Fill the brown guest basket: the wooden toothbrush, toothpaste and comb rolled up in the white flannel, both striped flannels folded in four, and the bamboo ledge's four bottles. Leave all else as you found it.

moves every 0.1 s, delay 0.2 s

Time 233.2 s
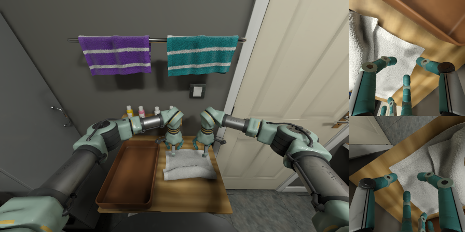C536 R541639357500600500413500451050t500468646i530517646m473516646e594572311 L499639357500600501414499551048t500532646i529483647m474484646e440574319 E500535

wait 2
R499506502 L498506501
R500513506 L498514504
R499518508 L497519505
R500518507 L498519504
R499515504 L498515502
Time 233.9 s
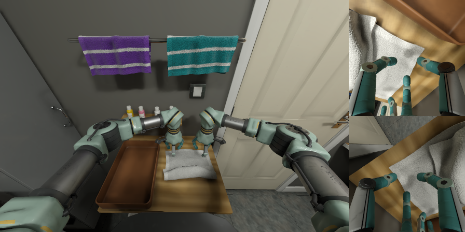C536 R540640358500600500413500451050t500467647i529517646m471516646e593572311 L499640358500600501414499551050t500533647i528483646m472484646e440575319 E500535

R499512501 L499512501
R499509500 L499509499
R499506499 L499506499
R500504499 L499503499
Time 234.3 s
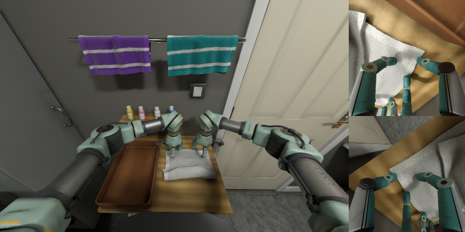C536 R540646360500600500413500451050t500467647i529517646m471516646e591576311 L498646359500600500414499551050t500533647i528483646m472484646e441578318 E500535

hold
hold
Rt500504500i497498500m503499500 Lt500495500i497502501m503501501
Rt500505500i496498500m504498500 Lm504502501
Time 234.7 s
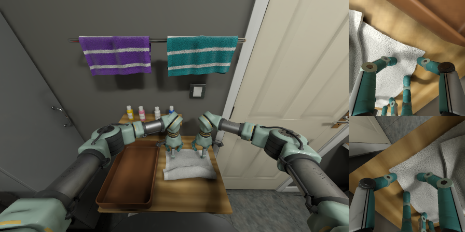C536 R540647360500600501413500451050t500467647i529517646m471516646e591577312 L498647360500600501414499551050t500533647i528483646m471484646e442579318 E500535

Rt500505500 Lt500494500i496502500
Rt500505500i496498500m504498500 Lt500494500i495503500m505503500
Rt500505500m504498500 Lt500495500i495503500m505503500
Rt500505500i496498500 Lt500494500m505503500
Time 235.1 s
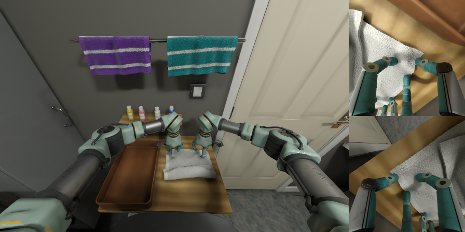C536 R540647361500600501413500451044t500471647i526515646m473515646e590577312 L499647360500600501414500551044t500528647i526485647m473485647e442579319 E500535

Rt500505500m504497500 Lt500495500i495503500m501501500
Rt500505500i497498500m504497500 Lt500495500i495503500
Rt500505500i497498500m505497500 Lt500495500i495503500
Rt500505500i497498500m505496499 Lt500495500i495503500
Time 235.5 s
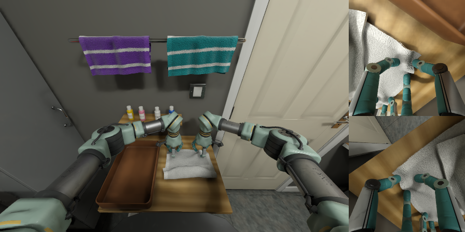C536 R540647361500600501413500451037t500476646i523514646m475515647e590577312 L499647360500600501414500551036t500522647i523487647m475485647e442579318 E500535

Rt500505500i496498500m506496499 Lt500495500i495503500
Rt500505500m502498499 Lt500494500i495503500
Rt500505500i496498500 Lt500494500i495503500
Rt500505500i496498500 Lt500494500i495503500
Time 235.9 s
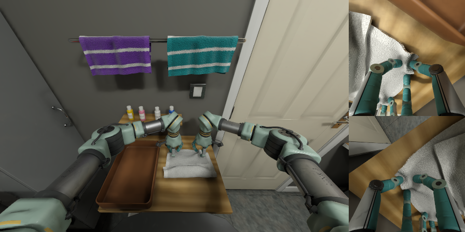C536 R540647361500600501413500450029t500483646i520511646m477514647e591577312 L499647360500600501414500551027t500516647i517490647m474485647e442579318 E500535

Rt500505500i496498500 Lt500494500i495503500
Rt500505500i496498500m501499499 Lt500494499i494503499
Rt500505500i496498500m501499500 Lt500493499i498501499
Rt500505500i496497500 Lt500497498i496503498m503502499
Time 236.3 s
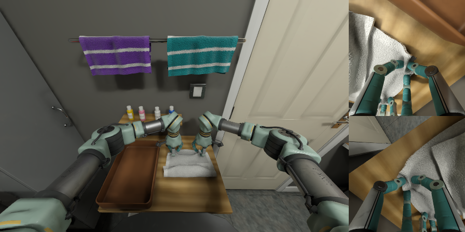C536 R540647361500600501413500451022t500489647i516510646m476514647e590577312 L499647360500600501414500551020t500509647i513493648m474485647e442579318 E500535

Rt500505500i496497500m500499500 Lt500489494i486509492m514508495
Rt500505500i496497500 Lt500482489i476515485m523514489
Ri495496499 Lt500477485i471518478m528517484
Rt500506496i493495496m508495497 Li472518479m520512488
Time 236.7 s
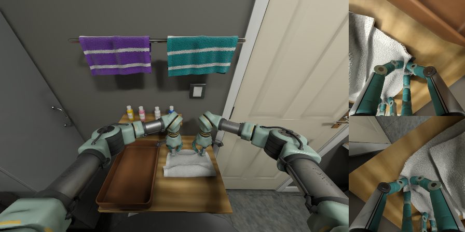C536 R540647361500600501413500451017t500494647i513509647m476515647e591577312 L499647360500600501414500551017t500507647i512492647m476485647e442579319 E500535

Rt500515491i482488489m519488492 Lt500479486m516509490
Rt500522485i474483480m527484485
Rt500523485i473482479m524485485
Ri474482480m520488487
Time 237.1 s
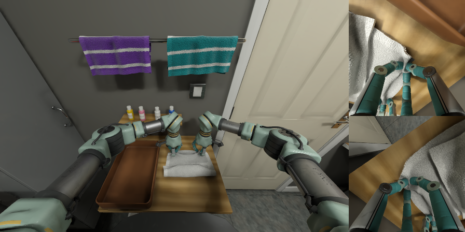C536 R540647361500600501413500451012t500496647i512509647m481512645e590577312 L498647360500600501414499551007t500505646i511491647m487492642e442579318 E500535

Rm518488488
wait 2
R500497498 L499498499
R499493497501500500500 L501493498501500500500
R497486496502500500500 L502486498502500500500
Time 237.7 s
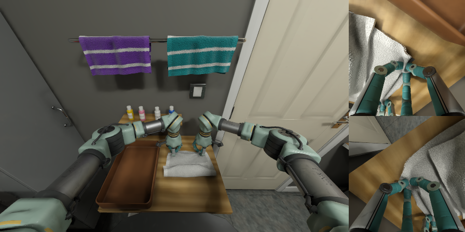C536 R540647361500600501413500451007t500497646i511509646m486510643e590577312 L499647360500600501414500551007t500505646i511491647m487492642e442579318 E500535

R497480494503501500500 L502480497503500500500
R497475492504501500500 L501475495504499500500
R498474489504500500500 L500474491504499500500
R498475487504500500500 L500474488504500500500
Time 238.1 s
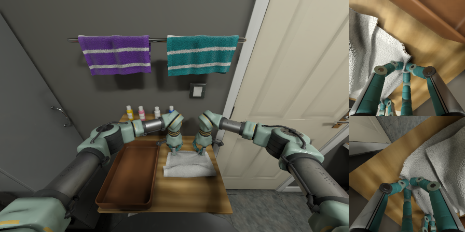C536 R540644359500600502413501451007t500497646i511509646m486509643e591575311 L499644359500600502414499551006t500505646i511491647m488492642e441577318 E500535

R499476485503500500500 L499476485503500500500
R499477484503500500500 L499478483503500500500
R499479482503500500500 L499480482503500500500
R499482481503500500500 L499483481503500499500
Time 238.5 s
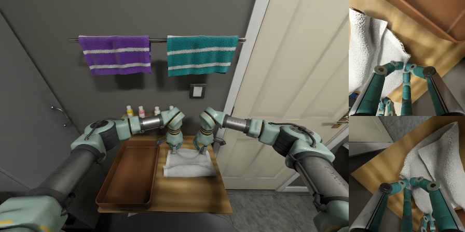C536 R539636356500600506413503451007t500497646i511509646m486509643e595571310 L500636356500600506414496551006t500505646i511491647m488492642e438573319 E500535

R499485481503500500500 L499485481503500499500
R499488483 L499488483
R499491486502500500500 L498491486502500500500
R499494490
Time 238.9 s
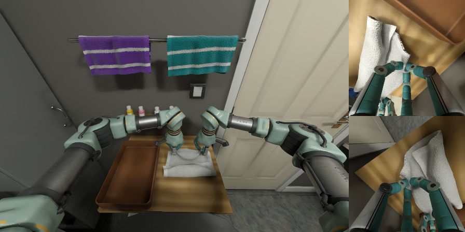C536 R539631351500600510413505451007t500497646i511509646m486509643e599569309 L500631351500600510414495551006t500505646i511491646m488492642e434571319 E500535

L499497494
hold
hold
hold
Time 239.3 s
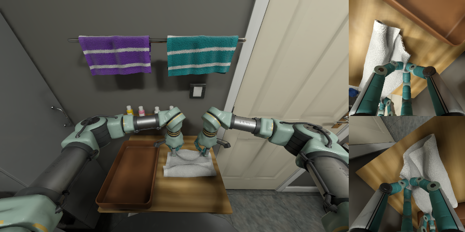C536 R539630348500599511413505451006t500497646i511509646m486509643e601568308 L499630349500599511414495551006t500505646i511491646m488492642e433570319 E500535

R500498496 L499498496
R500497493 L498497493501500500500
R500496488501500500500 L498496488
R500496484502500500500 L497496484502500500500
R500497482503500500500 L497497482502500500500
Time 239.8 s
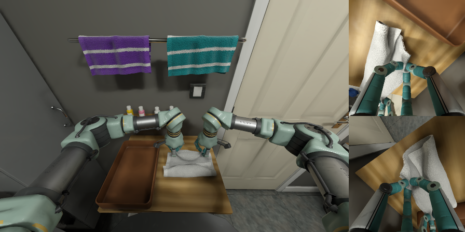C536 R539630348500599511413505451007t500497646i511509646m486509643e601568308 L499630348500599511414495551006t500505646i511491646m488492642e433569319 E500535

R501498481503500500500 L497497481503500500500
R501499481503500500500 L498499481
R500500480 L499500481503500500500
R499502480502500500500 L499502480
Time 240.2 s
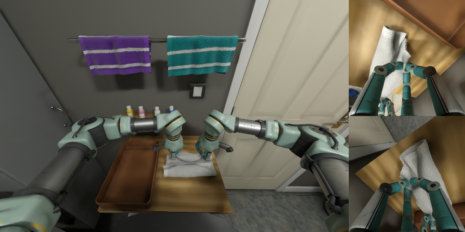C536 R539629342500599514413506452007t500497646i511509646m486509643e603568306 L499629343500599514414493551006t500505646i511491646m488492642e431569319 E500535

R499503481503500500500 L499504481503500500500
R499505481 L498505481
R500505482503500499500 L498506482502500500500
R499507482 L498507482502500500500
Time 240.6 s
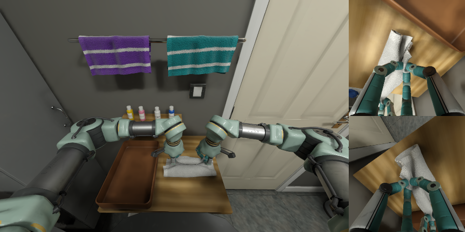C536 R539630337499599516413507452007t500497646i511509646m486509643e606569305 L499630337500599516414492551006t500505646i510491646m488492642e429570318 E500535

R499508483502500500500 L499508483
R499509483 L499509483502500500500
R500510484502500500500 L499510484
R500510486 L499510486502500500500
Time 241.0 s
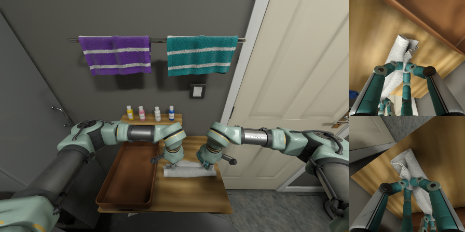C536 R539632332500598518413509452007t500497646i511509646m486509643e607571304 L499632332500598518414491550006t500505646i510491646m488492642e429572318 E500535

R500510488502500499500 L499510488
R499509490 L498509490502500500500e500504499
R499507493 L498507492
R499504495501500500500 L499504495
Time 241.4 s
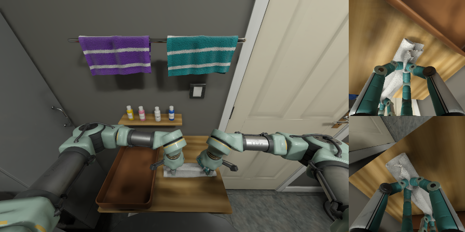C536 R539636328500598520413510452007t500497646i511509646m486509643e608573303 L499636328500598520414490550006t500505646i510491646m488492642e429575318 E500535

hold
L499500498
hold
hold
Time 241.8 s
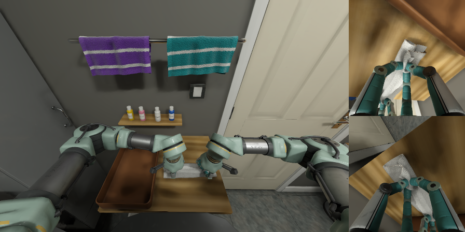C536 R539638327500598521413510452006t500497646i511509646m486509643e608575302 L499638327500598521414489550006t500505646i510491646m488492642e429575317 E500535

R500500495 L498501496
R500502492 L498503492
R500504489 L499505490
R499506489 L499506489
R499506489 L499506490
R499507490 L499507490
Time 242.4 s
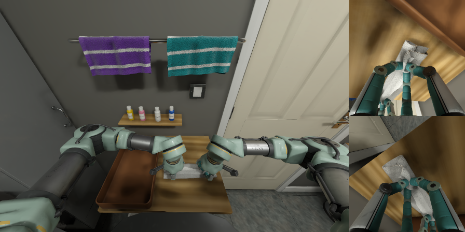C536 R539638326500598521413510452007t500497646i511509646m486509643e608576302 L499638326500598521414489550006t500505646i510491646m488492642e429576317 E500535

hold
L499503495
R500501498
hold
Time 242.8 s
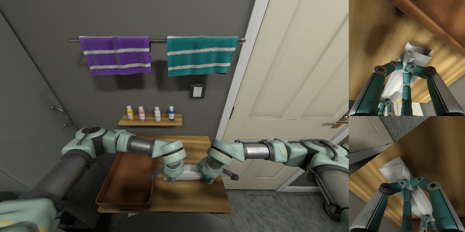C536 R539640323500598521413510452006t500497646i511509646m486509643e608577301 L499640323500598521414489550006t500505646i510491646m488492642e429578317 E500535

hold
hold
Rt500518488i477484483m516489490 Lt500482489i476517483m513508492
R500500498t500502495i490491493m507495497 Lt500497495i489509492m504503498
Rt500484499i506500499m495501502 L499500498t500514500i506499499m494497503
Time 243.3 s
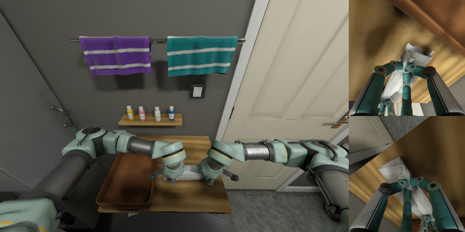C536 R539641323500598521413510452007t500497646i511509646m486509643e608577301 L499641323500598521414489550006t500505646i510491646m488492642e429578317 E500535

Rt500479500i511504500m492504503 Lt500520500i512495500m490495504
Rt500479501i513507501m491505503 Lt500520501i513494501m490494504
Rt500485501m491505503 Lt500512500i509495501m490494503
Rt500496501i503502501m493505503 Lt500503500i503498500m492494503
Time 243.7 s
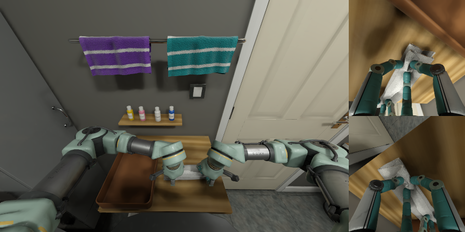C536 R540641322500598521413510452024t500480646i517510646m482510645e608578301 L499641322500598521414489550024t500521646i518490646m483491644e429578317 E500535

Rt500501500m494505502 Lt500499500m492494503
R498499498t500506498i492496497m505498498 L500499499t500496499i494504498m503500500
R498499497t500513495i483490492m517491493 L500499498t500490496i486508494m513506495
R498500496t500516494i480489490m521489490 L500499496t500485494i479512490m520511490
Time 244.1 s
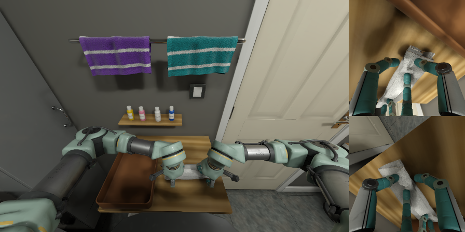C536 R540641322500598521413510452036t500473646i523513647m478512646e609578301 L498641322500598521414489550036t500527646i523487646m478489646e429578317 E500535

R499500494498500500500t500510497i488493495m514492494e500497501 L500499494499500500500t500490496i487508494m514508493e501498501
R500499493t500502500i497499500m504498499e499497501 L499499492498500500500t500508504i511493505m487493505
R500499491497500500500t500497502i500502502m501501501 L499499491497500500500i518490508m480488509
R500499490497500500500t500497503i501503503m500502502 L499500490497500500500t500511504
